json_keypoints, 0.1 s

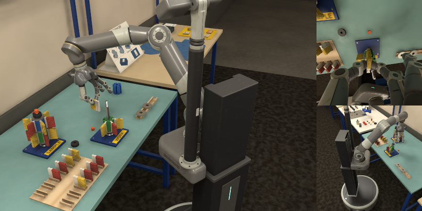R 492 316 217, -14 -19 -97, 42 -90 12, 3, tips 0 -16 175, 30 99 175, 0 11 177, -30 94 177. Base. Camera -800 831 986, 70 -49 -51, -58 -82 -1
{"arm": {"points": [508.1, 338.9, 333.6, 487.0, 326.7, 215.6, 496.8, 305.7, 218.3], "thumb": [0.0, -15.5, 175.2], "index": [30.3, 99.1, 175.0], "middle": [0.0, 11.1, 177.4], "ring": [-30.3, 94.3, 176.6]}, "base": [0.0, 0.0, 0.000]}

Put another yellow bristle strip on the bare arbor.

{"arm": {"points": [514.0, 305.2, 315.6, 490.9, 296.8, 197.7, 494.7, 277.3, 200.1], "thumb": [0.0, 4.0, 166.6], "index": [30.3, 98.9, 175.1], "middle": [0.0, -18.2, 161.0]}}
